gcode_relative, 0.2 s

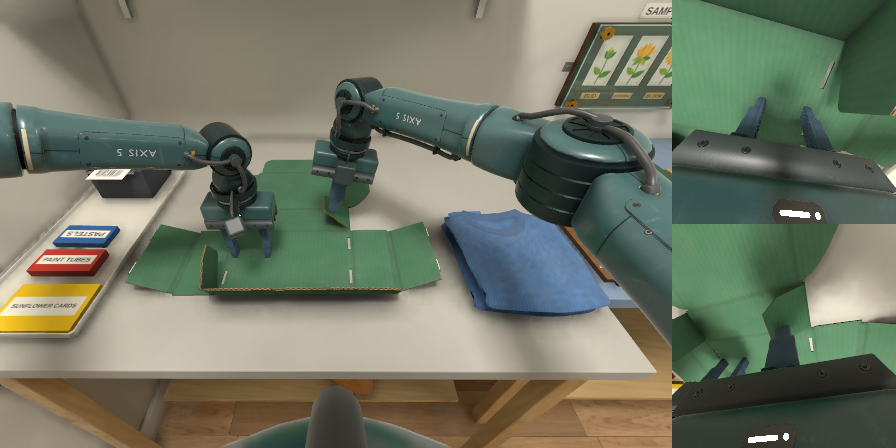R 592 3 56, 1 19 -98, -1 -98 -19, 0. L 505 159 15, 0 0 -100, 0 100 0, 50. Base. Head 0 42. Camera 110 0 435, 74 0 -67, 0 -100 0

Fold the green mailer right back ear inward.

T1 G91 G1 X0.2 Y10.0 Z-20.0 A0.0 B0.0 C0.0 S1.0
